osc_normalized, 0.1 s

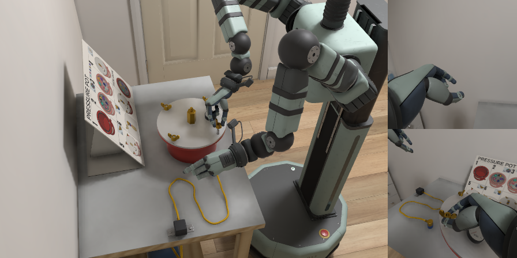R 410 73 162, 2 62 -79, 100 -1 1, 5, tips 14 27 104, 13 52 105, 6 37 54, -9 36 48. L 551 312 261, 80 -20 -57, -56 -59 -58, 13, tips 13 -21 104, 13 -58 105, 6 -37 62, -8 -34 55. Base. Camera 677 952 1101, -14 -67 -73, -98 21 0

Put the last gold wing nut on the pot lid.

[0.003, -0.007, -0.006, 0.000, 0.000, 0.000, 1.00, 0.000, 0.000, 0.000, 0.000, 0.000, 0.000, 0.000, 0.000, 0.000, 0.000, 0.000, 0.000, 0.000, 0.000, 0.000, 0.000, 0.000, 0.000, 0.66, 0.000, 0.000, 0.000, 0.000, 0.000, 0.000, 0.000, 0.000, 0.000, 0.000, 0.000, 0.000, 0.000, 0.000, 0.000]
